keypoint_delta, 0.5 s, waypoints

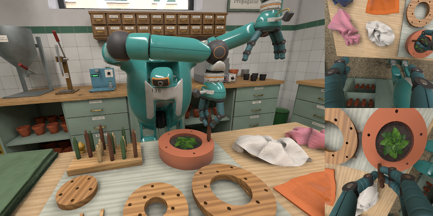R 162 220 506, -1 100 3, -51 -3 86, 3, tips 0 -10 146, 12 10 147, -12 10 147. L 380 3 611, 0 100 0, -98 0 -19, 126, tips 0 75 145, 12 -74 147, -12 -74 147. Base. Camera 1160, -1 30 95, 100 4 0

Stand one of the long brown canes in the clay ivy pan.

R500507500503500495497500505t500496500i500503500m500503500 L501499500498500500498501500 B501500500
